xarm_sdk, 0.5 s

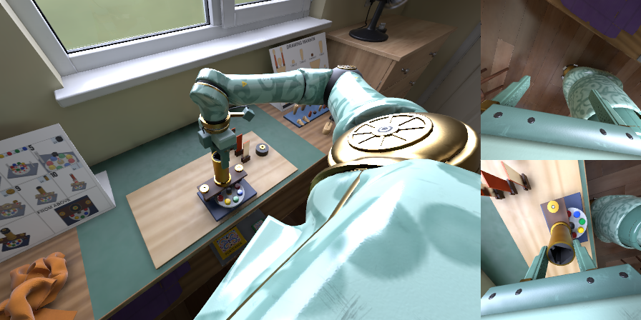R 397 -312 912, 0 0 -100, -95 30 0, 45. L 244 297 673, 0 0 -100, 0 -100 0, 110. Base. Head -52 49. Camera 130 -62 1328, 40 -52 -76, -79 -61 0
right.set_servo_cartesian([396.7, -312.3, 912.2, 180.0, 0.2, -107.6])
right.set_gripper_position(349)
left.set_servo_cartesian([243.5, 297.1, 672.7, -180.0, 0.0, 0.0])
left.set_gripper_position(850)
base.move(0.0, 0.0, 0.0)
head.move(-52.5, 49.4)

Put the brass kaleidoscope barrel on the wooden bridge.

right.set_servo_cartesian([396.1, -312.4, 902.4, 180.1, 0.4, -107.6])
right.set_gripper_position(286)
left.set_servo_cartesian([243.4, 297.0, 672.7, -180.0, 0.0, 0.0])
base.move(-0.1, 0.0, 0.0)
